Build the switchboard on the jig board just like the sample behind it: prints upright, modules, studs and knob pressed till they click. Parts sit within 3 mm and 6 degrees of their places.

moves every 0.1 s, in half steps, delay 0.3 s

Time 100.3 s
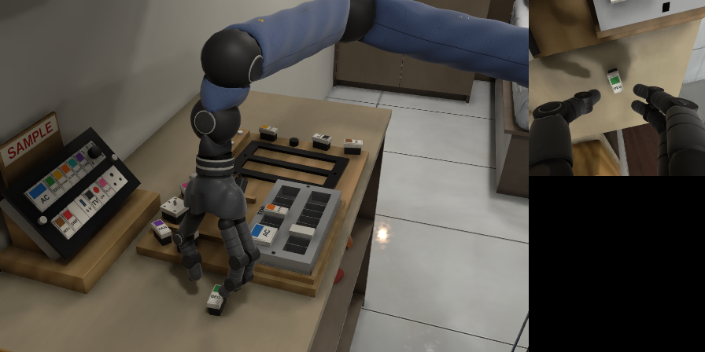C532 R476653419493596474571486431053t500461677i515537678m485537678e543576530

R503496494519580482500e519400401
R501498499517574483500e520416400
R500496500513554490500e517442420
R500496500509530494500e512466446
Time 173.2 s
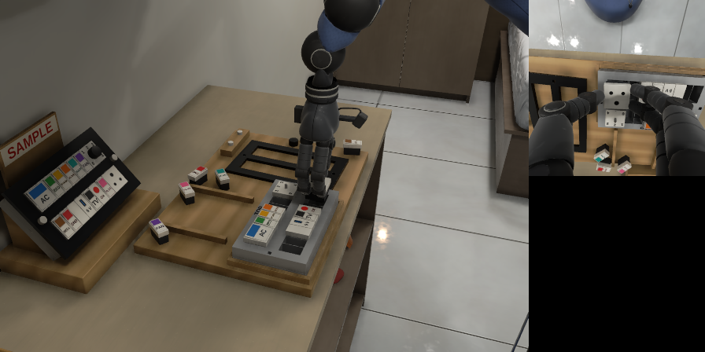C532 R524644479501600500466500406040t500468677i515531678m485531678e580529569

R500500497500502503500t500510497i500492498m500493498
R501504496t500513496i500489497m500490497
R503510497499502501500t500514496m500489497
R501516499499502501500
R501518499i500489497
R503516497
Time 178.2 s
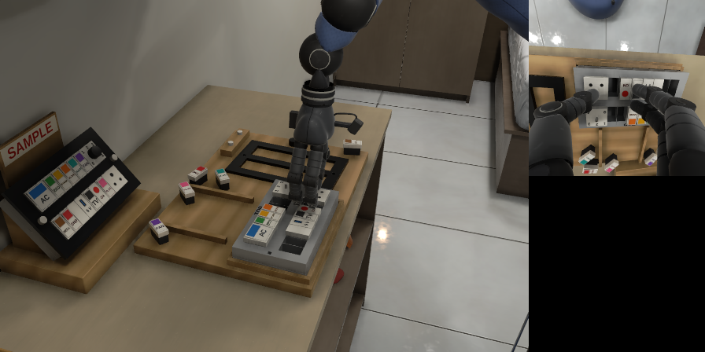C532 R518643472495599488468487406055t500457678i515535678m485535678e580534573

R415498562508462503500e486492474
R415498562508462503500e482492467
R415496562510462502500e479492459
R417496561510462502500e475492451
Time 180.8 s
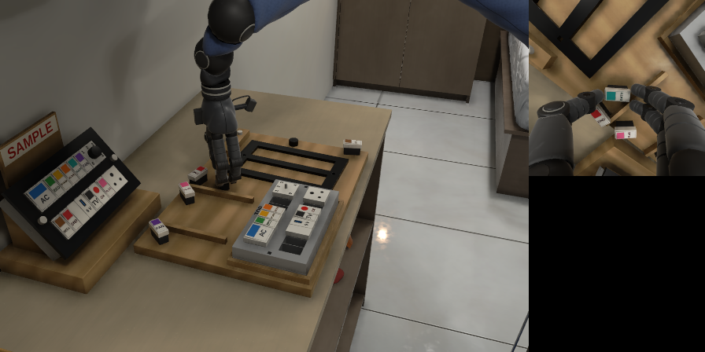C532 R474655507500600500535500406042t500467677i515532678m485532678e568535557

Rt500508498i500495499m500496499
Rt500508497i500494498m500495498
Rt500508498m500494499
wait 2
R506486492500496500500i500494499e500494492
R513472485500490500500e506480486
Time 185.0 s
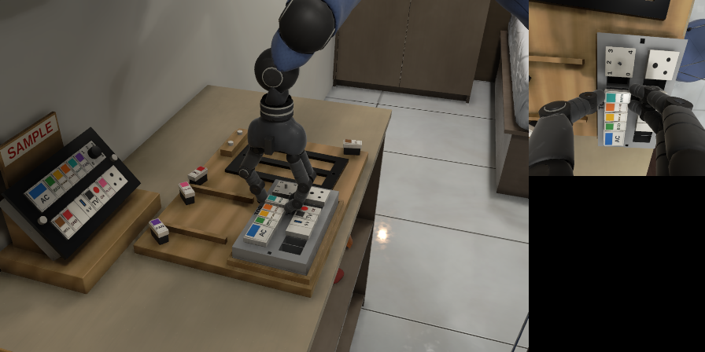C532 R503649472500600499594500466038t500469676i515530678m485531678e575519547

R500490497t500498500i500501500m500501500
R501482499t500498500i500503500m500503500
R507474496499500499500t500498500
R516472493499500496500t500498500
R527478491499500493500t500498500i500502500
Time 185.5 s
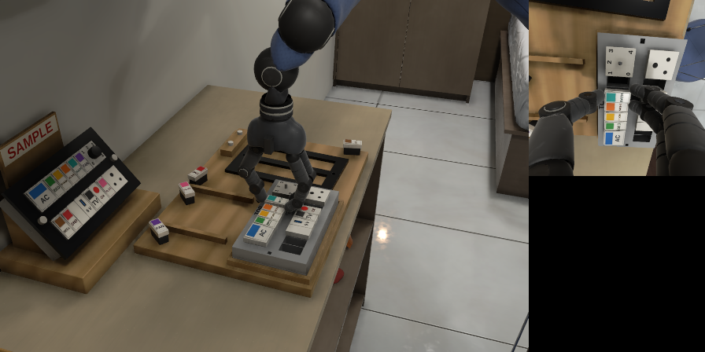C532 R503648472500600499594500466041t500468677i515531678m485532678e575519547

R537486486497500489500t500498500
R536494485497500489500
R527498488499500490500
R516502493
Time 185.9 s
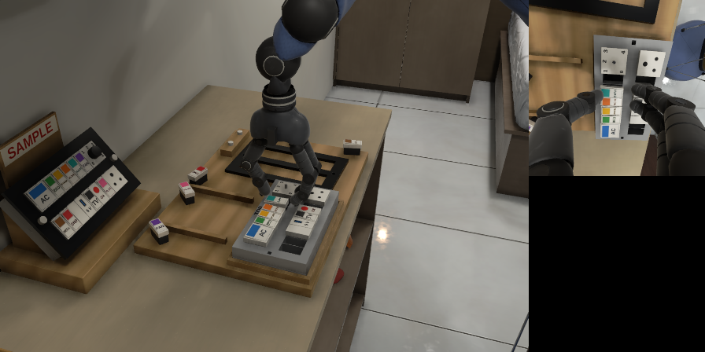C532 R507643471503600498594497466046t500465677i515533678m485534678e577517548

R507506496
R501512499e493508498
R499518499e490510498
R499526499e486518500
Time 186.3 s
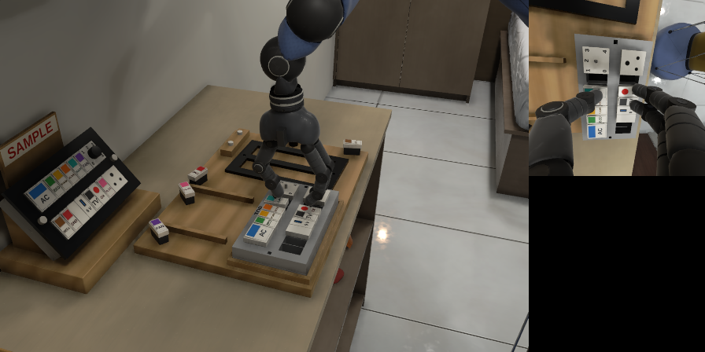C532 R512643469509600497593490466047t500464677i515534678m485534678e577518548

R499534499t500496501e483524503
R499532499t500494502e483522503
R503528497t500492503
Rt500490504
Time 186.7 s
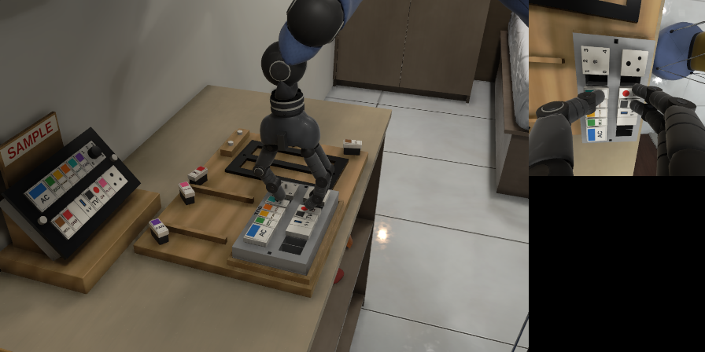C532 R512646469509600497593491466043t500468675i515534678m485534678e576518548

R504524496t500488505
R506512497t500487505
R507500496t500485506
R506496497t500485505
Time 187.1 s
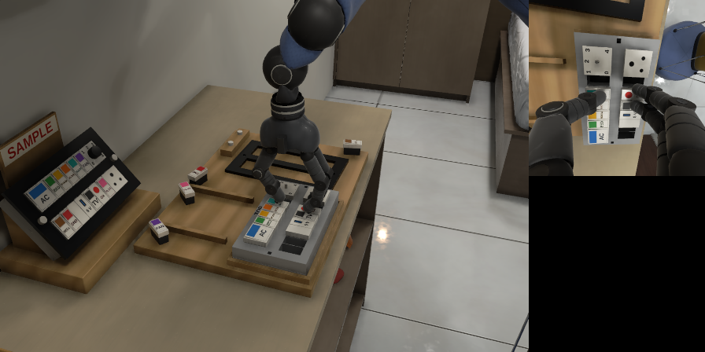C532 R511647469506600498593493465041t500471673i515534678m485534678e575519548

R503496497t500486504
Rt500487503
hold
Rt500491501
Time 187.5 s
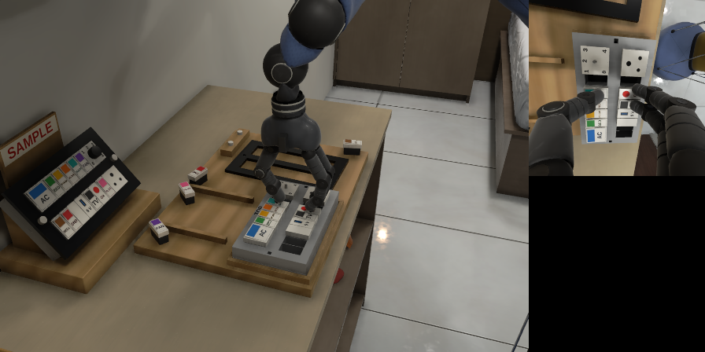C532 R512646468508600497593491466047t500464678i515534678m485534678e576518548

hold
R500502500t500490500i500503500m500503500
R494492503499502499500
R484482507500506500500t500492499i500502500
R462484515503516500500t500502499
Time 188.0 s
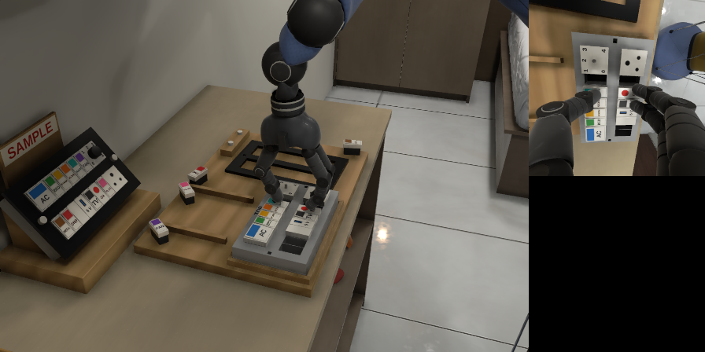C532 R513645468509600497593491466052t500460678i515535678m485535678e576518548

R439490523504524501500t500507498e485510484
R417496533504532501500t500508499e478518483
R409498538504536504500e472526483
R405500542504538504500e471530481
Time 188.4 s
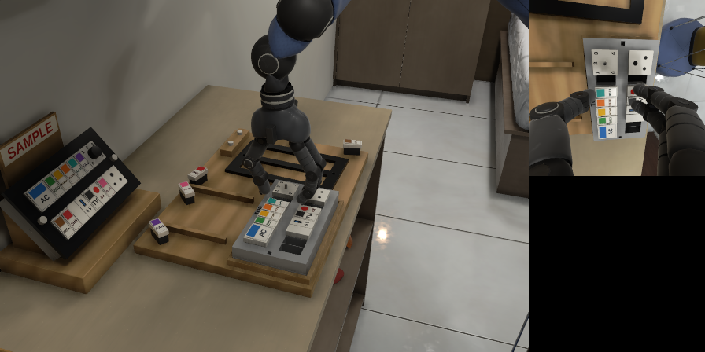C532 R504643472508600497589491455058t500456677i515537678m485537678e575519547

R403498541506538506500e468530475
R403498541506538506500e464532471
R403496538504536507500e464534468
R407498539504536507500
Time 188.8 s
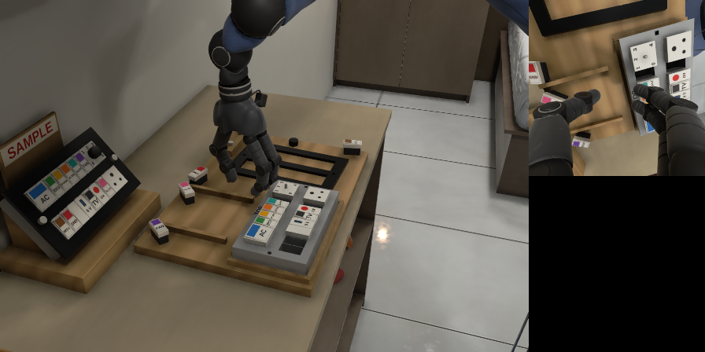C532 R483643482506600497573494432053t500461677i515537678m485537678e569524542

R413500537504534507500
R433502529504526507500
R457506516504516504500
R481514507503508503500
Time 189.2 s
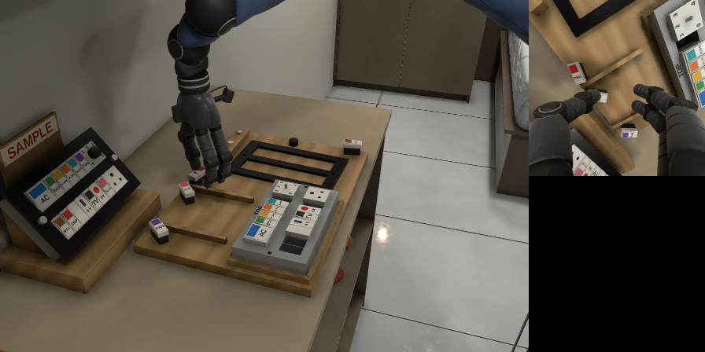C532 R464643490503600498555497416053t500461677i515537678m485537678e564530537

R494522500
R499516499
R503508497
hold
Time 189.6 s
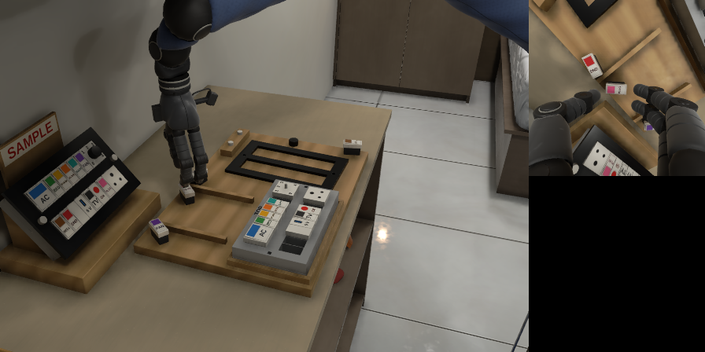C532 R456646494501600500545499411053t500461677i515537678m485537678e559535533

R503498497
hold
hold
hold
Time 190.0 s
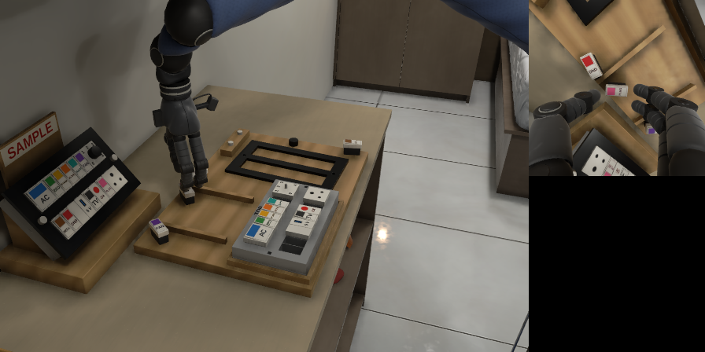C532 R456648494500600500545500411053t500461677i515537678m485537678e558537534

R500502497
R500510497
R500522497
R501530499t500505500i500496500m500496500
R501526499i500495500m500495500
R501518499t500506500
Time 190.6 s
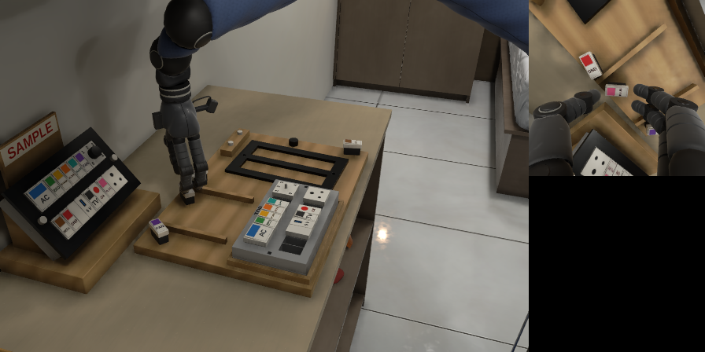C532 R456650493500600500545500411053t500461677i515537678m485537678e558538534

Rt500506500i500495500m500495500
Rt500505500i500495500m500495500
R501498499t500501500i500499500m500500501
Rt500504498i500498499m500499499
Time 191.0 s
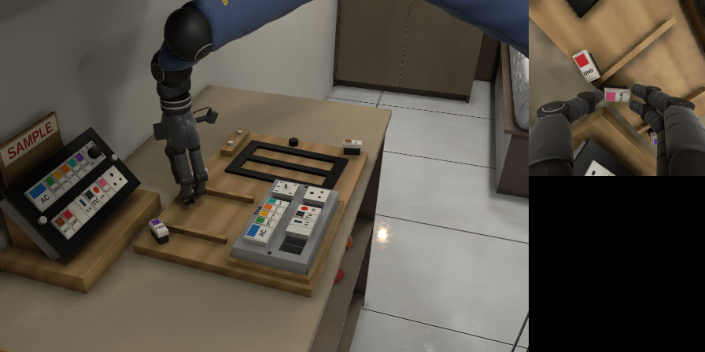C532 R455655493500600500545500411042t500467677i515532678m485532678e556541535

R501498499t500507498i500496499m500496499
Rt500508497i500494498m500494498
Rt500507498
Rt500508498i500493498
R503494497i500493499m500494499
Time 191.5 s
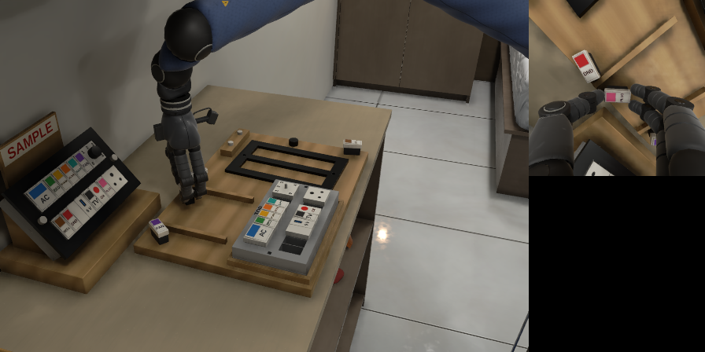C532 R455655494500600500545500411041t500468676i515532678m485531678e556541535

R509486494500498500500
R519472493500494500500
R543444487500486500500
R568424476500478500500
R588432468500472500500
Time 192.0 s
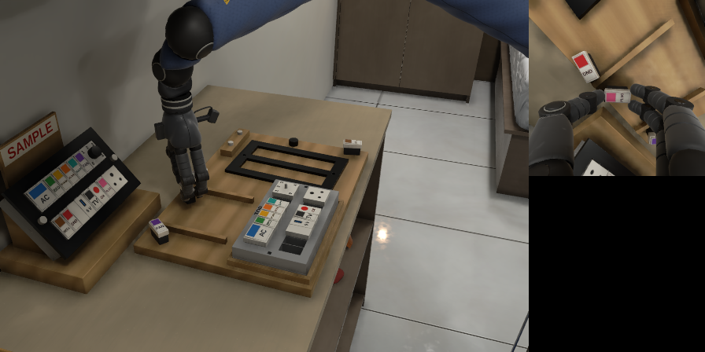C532 R456654493500600500546500411039t500469676i515531678m485531678e557540535

R600456465500468500500
R604480464499466499500
R604492464500468497500e535470530
R605498462500466497500e532472525
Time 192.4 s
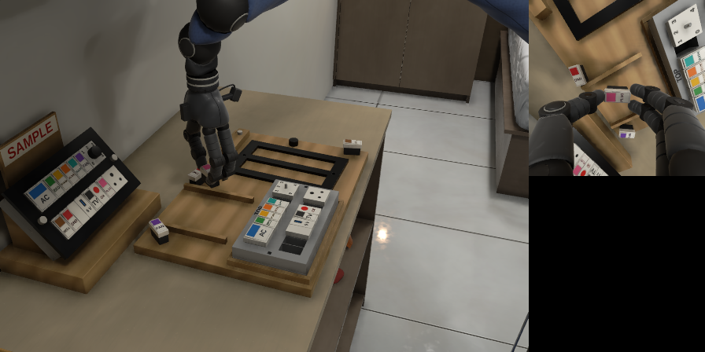C532 R475640487499600500564501423039t500469676i515531678m485531678e568526544

R605498459500466497500e529478525
R605498462500466497500e528480523
R604498464499466499500e527482522
R593498466499470499500e522486517
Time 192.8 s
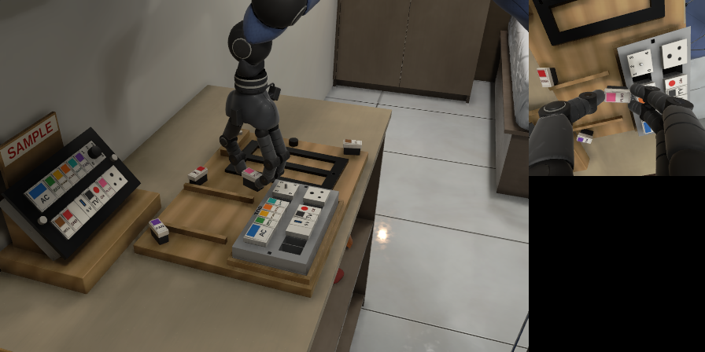C532 R495639480499600500579501439039t500469676i515531678m485531678e575520549

R581498472500474497500e517490512
R553502480500482497500e508496506
R527504488
R511508492499498499500
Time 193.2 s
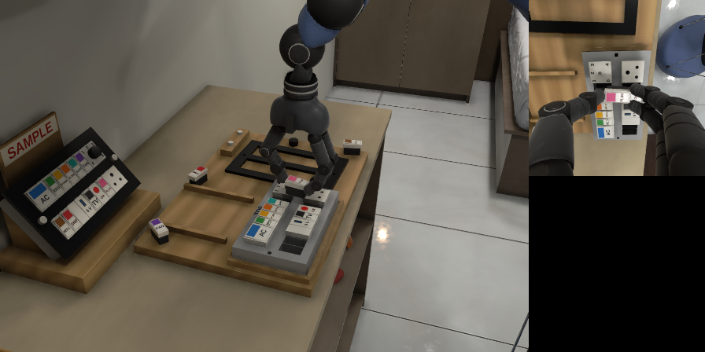C532 R516639473499600500591501459039t500469676i515531678m485531678e582515554

R504508496499498499500
hold
hold
hold
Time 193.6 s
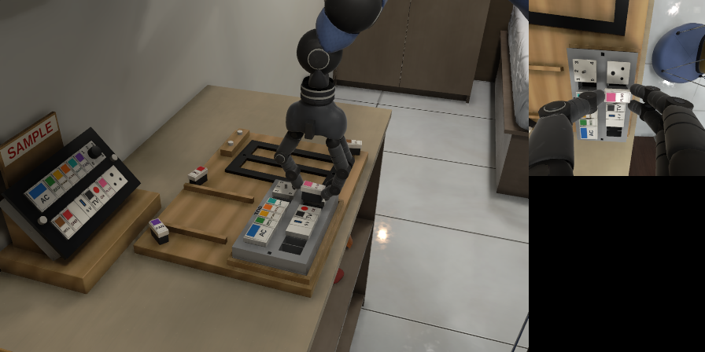C532 R521641471500600500594500465039t500469676i515531678m485531678e583515555

hold
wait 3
R500502497500502497500t500511497i500490497m500491497
R499506496501502496500t500513497i500489497m500490497
R499510496
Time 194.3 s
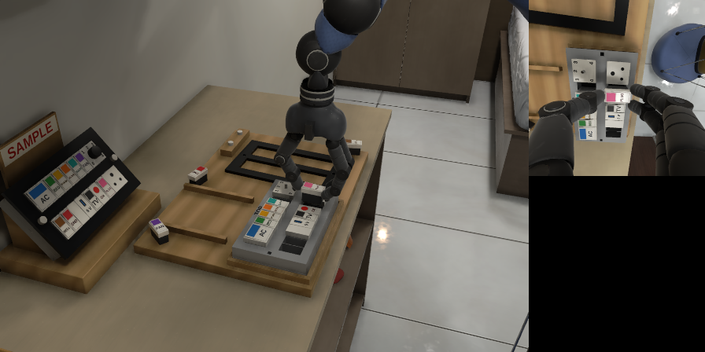C532 R521641471500600500594500466039t500469676i515531678m485531678e583515555

R501514496501500499500i500489497
R503518497t500513496
R501518499
R501518499
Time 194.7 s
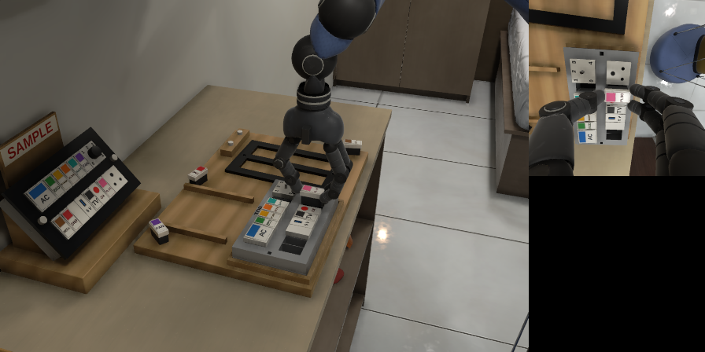C532 R521643471502600500594498465039t500469676i515531678m485530677e581516554

R501516499
R501512499
R501510499
hold
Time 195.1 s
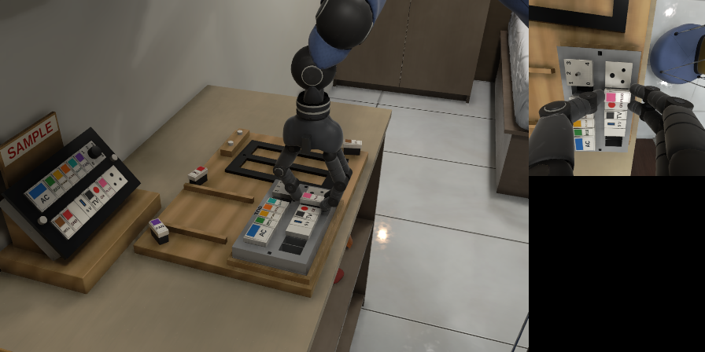C532 R521648471502600501594498465038t500469676i515531678m485530677e579519554

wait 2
Rt500507499i500494499m500495499
R501498499t500501500i500499500m500499500
R501490499t500499500i500501500m500501500
R503480497t500498500i500503500m500503500e507490496
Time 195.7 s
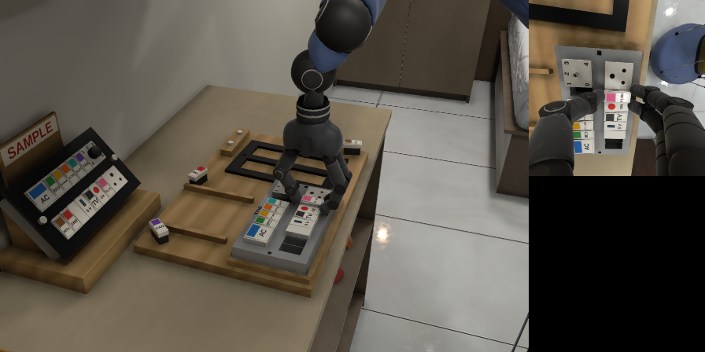C532 R521649471502600500594498465038t500469676i515531678m485530677e578520554

R507472496e511484497
R516470493t500498500
R528482489500500503500t500498500
R541494485t500498500m500501500
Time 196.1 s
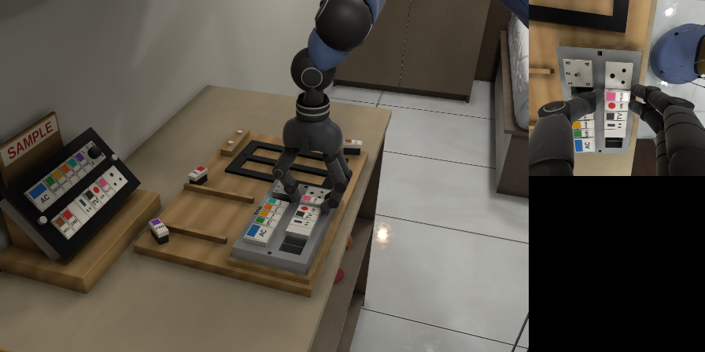C532 R521647471502600500594498465042t500467677i515532678m485532678e579518553

R540500487499500501500
R531500489499500501500t500499500i500501500
R517502492
R507506496
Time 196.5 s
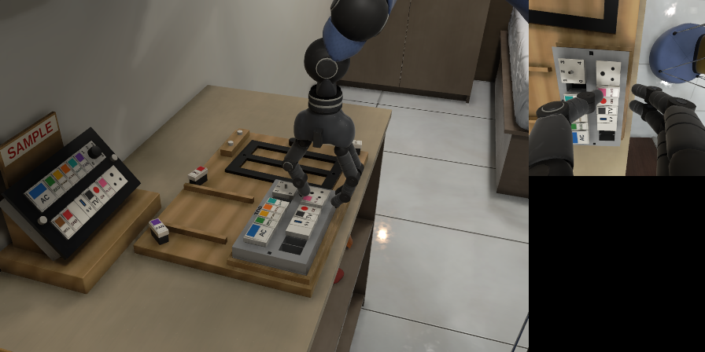C532 R526644469501600500594499465046t500465677i515534678m485533678e582516555

R500514497
R499518499e492508497
R500526500
R500536500t500497501
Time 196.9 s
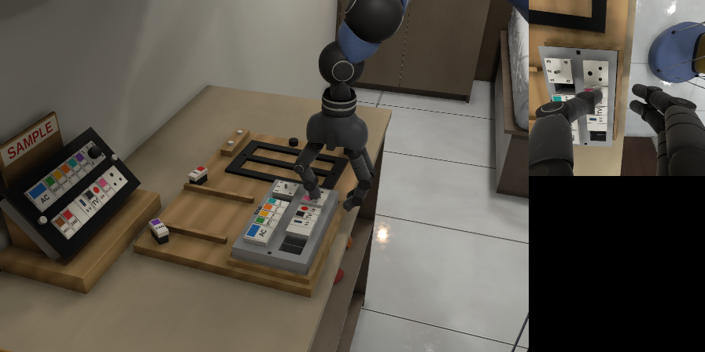C532 R530645468500600500594500465047t500464677i515534678m485534678e582516556

R500536500
R501530499
Rt500494503
R504526499t500492504
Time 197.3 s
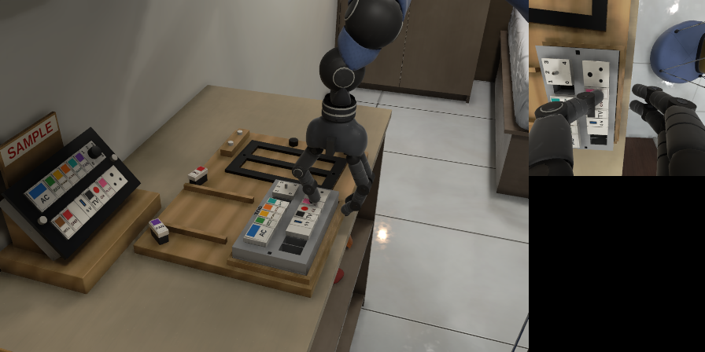C532 R529647468498600500593502464044t500468674i515535678m485534678e581517555

R506514497t500491505
R506502497t500490505
R506498497
R506498497t500491503
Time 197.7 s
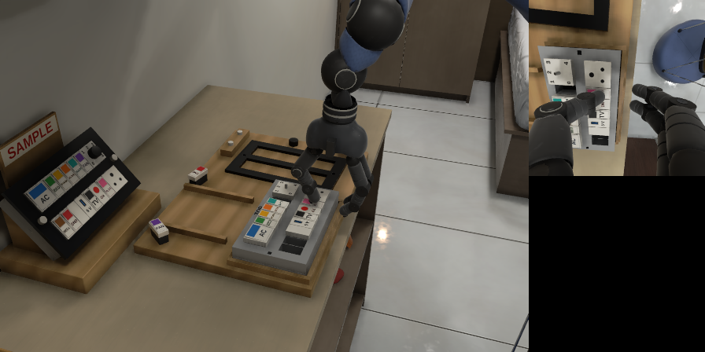C532 R529648468496600501593504464043t500468674i515535678m485534678e581517555

Rt500491502
R501500499t500492502
hold
hold
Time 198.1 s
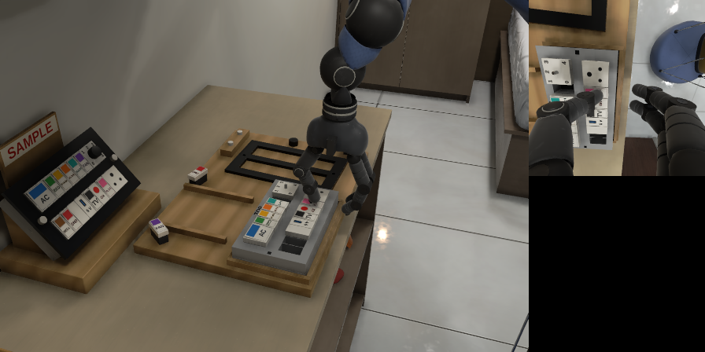C532 R530647468499600500594501465048t500464678i515535678m485534678e582517556

R493492498501502499500t500494500i500501500m500502500
R483484497501504499500t500495500
R458486494499510499500t500502498
R432494490500514500500t500505498e476510476
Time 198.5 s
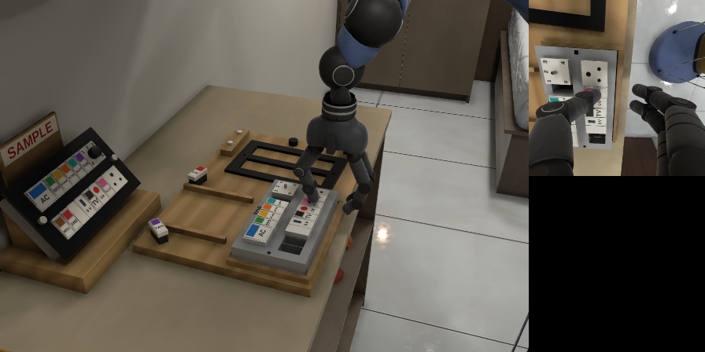C532 R530646468500600500594500465050t500462678i515535678m485534678e582517556

R411498489500518500500t500505498e467514460
R400498486500522500500e463520456
R394498488501522501500t500502500e458524451
R394498488501522501500e457526450
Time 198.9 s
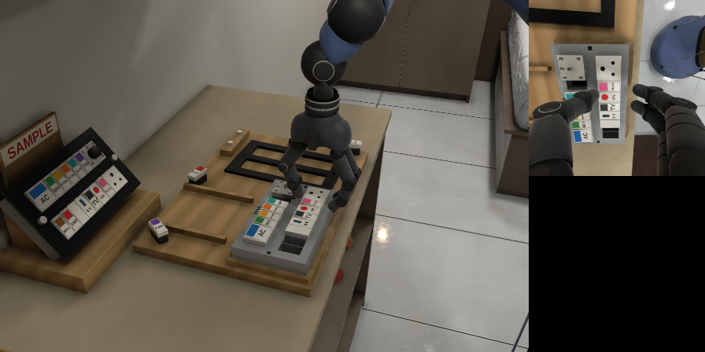C532 R518644467501600500590499457052t500460677i515535678m485536678e577518549

R394498488500522503500e457528447
R394498488501522504500e457532441
R394498488501522504500e457536436
R393498487500522503500e456540429
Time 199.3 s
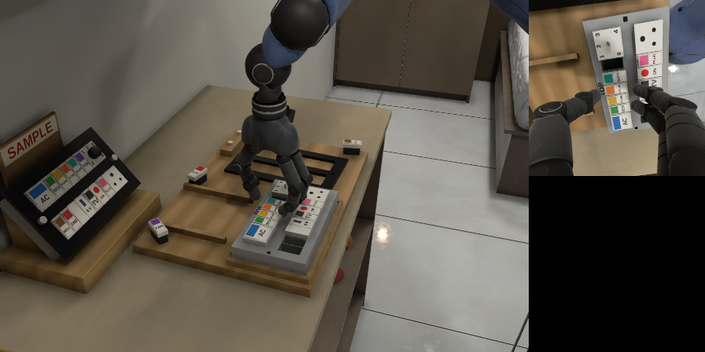C532 R498644465502600500583499444050t500463676i515535678m485536678e570522541

R391498488501522501500e456542420
R394498488503522503500e456546414
R400498488501522504500e458550413
R410500490501520504500
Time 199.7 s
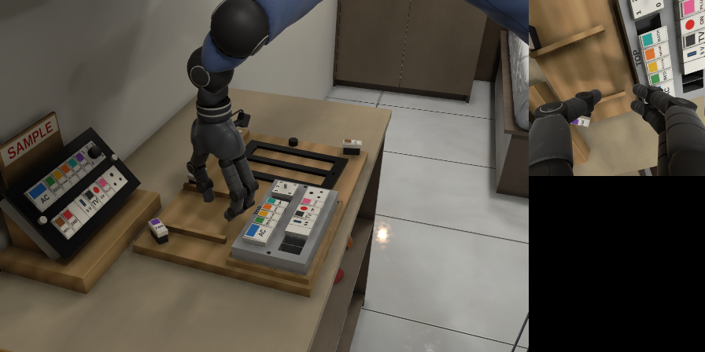C532 R471644462501600499570498429050t500463677i515535678m485536678e559531522

R434500492501514504500
R461504494501508501500
R484508498501504501500
R497516497
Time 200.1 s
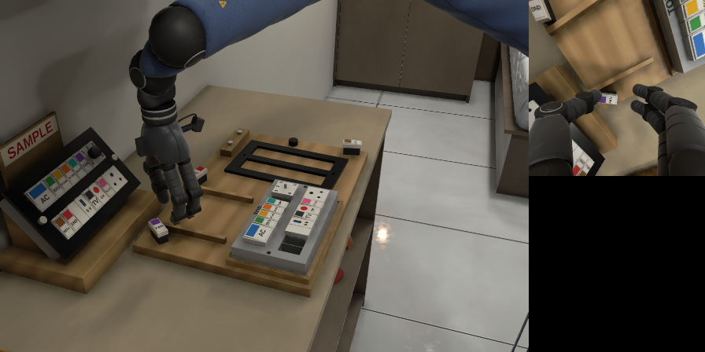C532 R452644461501600499560499420050t500463677i515535678m485536678e553538508

R501512499
R501504499
hold
hold
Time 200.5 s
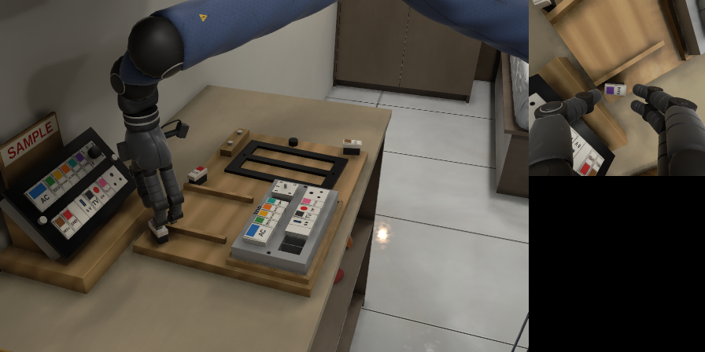C532 R446647460501600500556499417050t500463677i515535678m485536678e550543502

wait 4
R501504499
R500510500
R499522501
R500530500t500504500i500496500m500497500
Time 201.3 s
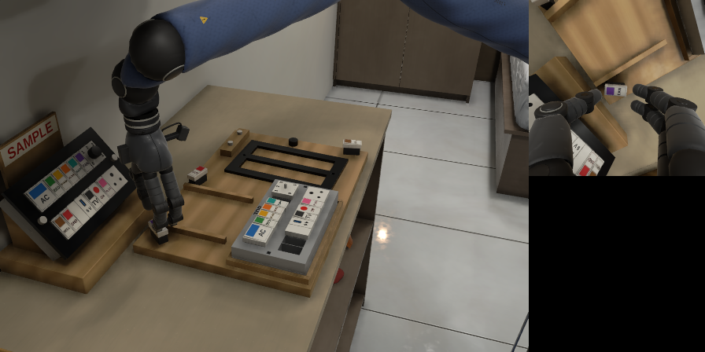C532 R446648460500600500557500418050t500463677i515535678m485536678e550544503

R501528499t500505500m500496500
R503518497t500505500i500495500
R503508497t500505500i500496500m500496500
Rt500501500i500496500m500496500
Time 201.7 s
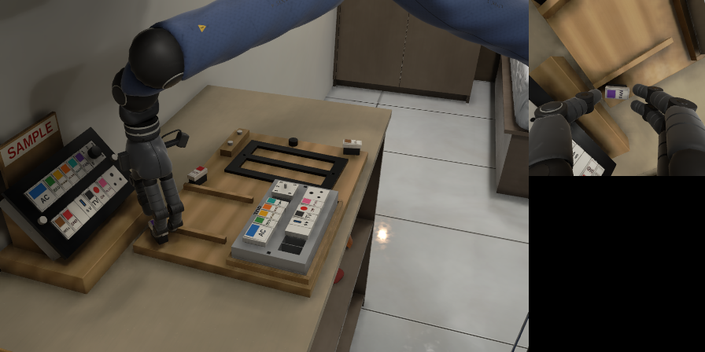C532 R446653461501600500557500418047t500465677i515534678m485535678e548547504

Ri500500501m500501500
Rt500504499i500498500m500499500
Rt500507498i500496499m500497499
Rt500509498i500494498m500495499
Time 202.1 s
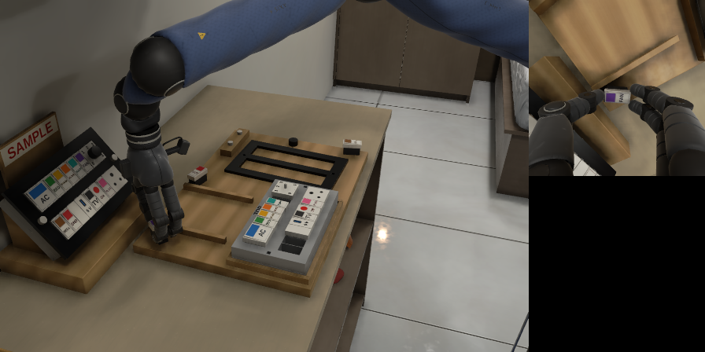C532 R446655461500600500557500418041t500468677i515531679m485532678e548548504

R503496497
R503486497i500494498m500494499
R504472499
R517444503500496500500
R535426508500490500500
R563434517500482500500e537434547
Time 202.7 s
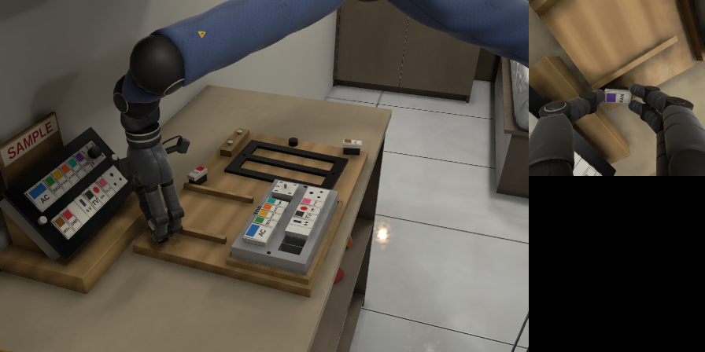C532 R446654461500600500557500418039t500469676i515531678m485531678e548547504

R589456523500476500500
R600476526500472500500
R604492527499470499500
R606500526500468497500
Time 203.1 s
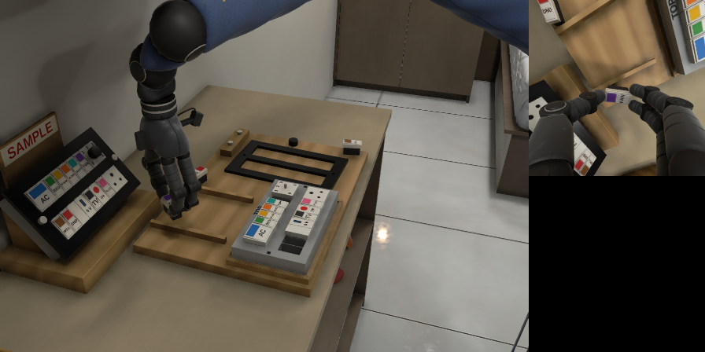C532 R459640464499600500567501425039t500469676i515530677m485531678e558531516

R606500526500468497500e545466573
R607498524500468497500e547468569
R606496526500470497500e546474567
R594498526500472497500e541480560
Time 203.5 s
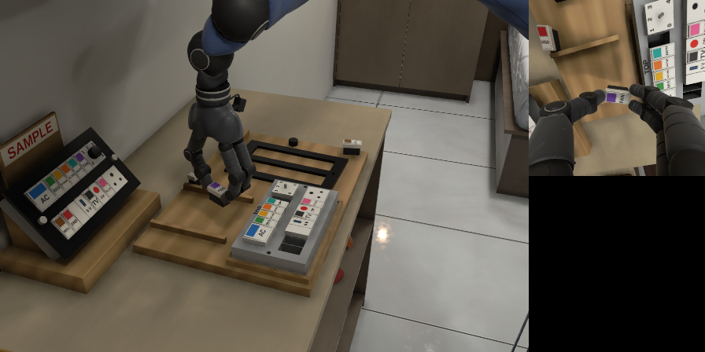C532 R478639469499600500581501441039t500469676i515530677m485531678e565524531

R582500521500476497500e535484547
R554502512500484497500e521492530
R530506505500492497500
R511508500
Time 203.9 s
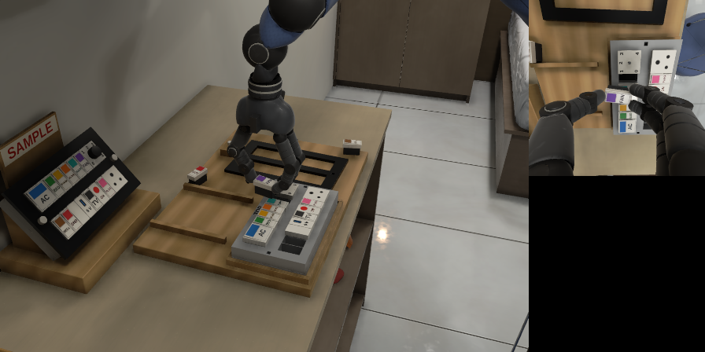C532 R502639476499600500592501462039t500469676i515530677m485531678e579516549

R504508499
R501504499
hold
hold
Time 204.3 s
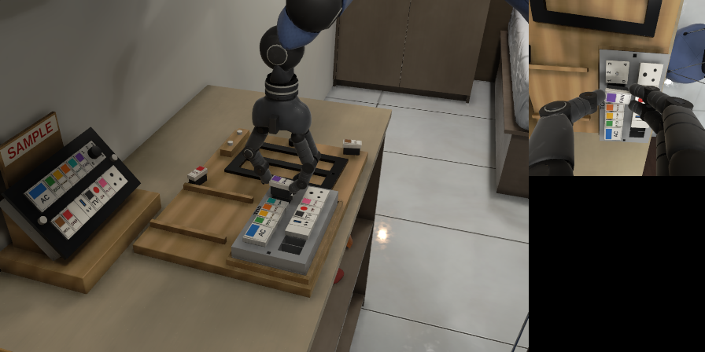C532 R506641477500600500594500465039t500469676i515530677m485531678e580516551

hold
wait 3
R500498500497496500500t500511497i500492499m500491498
R500498500497490500500t500513496i500491498m500489497
R499504501496488501500t500514496i500490498
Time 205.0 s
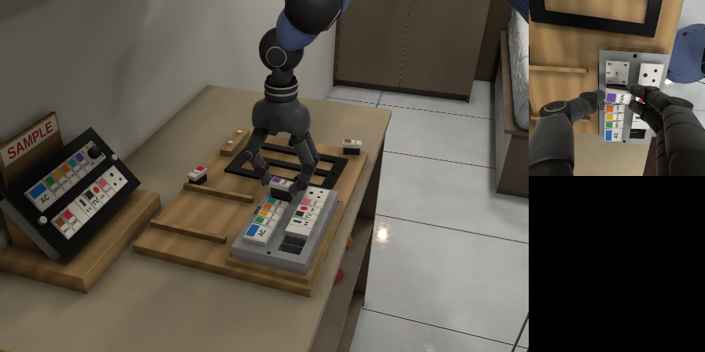C532 R506641477500600500594500465039t500469676i515530677m485531678e580516551

R499510499494490500500m500488497
R500514500497494500500t500511497i500493498m500490498
R500516500t500509498i500495499m500491498
R501518499
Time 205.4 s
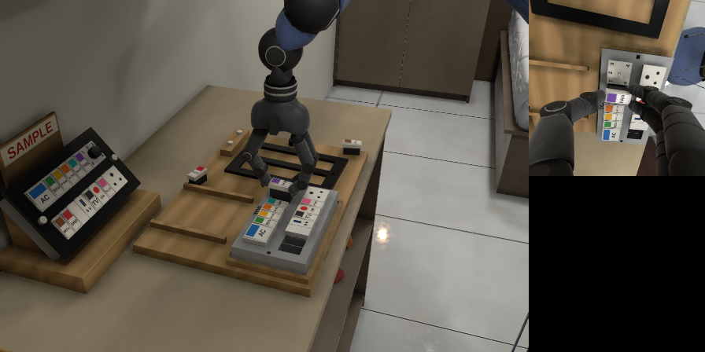C532 R505642477500600497596499472037t500470676i515528678m485531678e580517553

R503518497
R503514497
R503512497t500510497
R501512499t500511497i500494499m500490498
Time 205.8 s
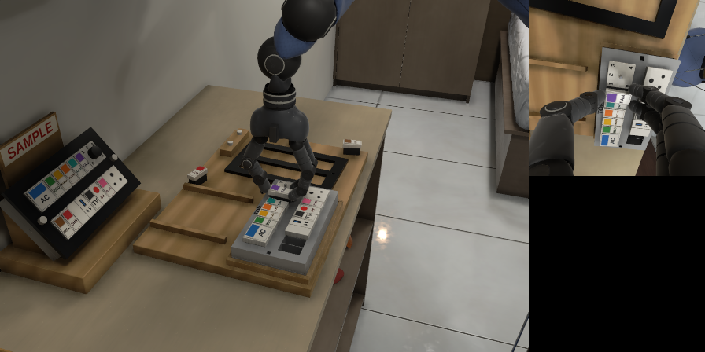C532 R505647477500600497596499473037t500470676i515528678m485531678e578520554

Rt500513496i500493498m500489497
Rm500488497
hold
hold
R501510499t500517495i500489498m500484496
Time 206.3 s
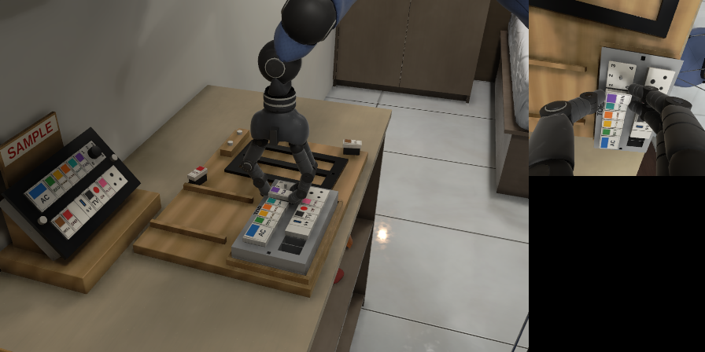C532 R505648477500600497596499473036t500471676i515528677m485531677e577520554

R501512499t500518494i500488497
R503512497m500483495
Rt500519494i500487497m500485497
R503514497
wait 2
R501516499
hold
